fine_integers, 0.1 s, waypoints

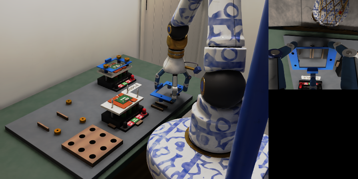R 322 -219 74, -1 0 -100, 44 90 0, 105, tips 0 -57 147, 48 26 147, -60 34 147. Base. Camera -161 666 630, 53 -70 -48, -79 -61 2
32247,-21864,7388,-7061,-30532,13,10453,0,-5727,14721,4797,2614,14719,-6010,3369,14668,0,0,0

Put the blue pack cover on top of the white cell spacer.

32918,-20188,12102,-7049,-30542,0,8850,0,-4951,14720,3605,2015,14618,-4203,2476,14780,62,-29,-3
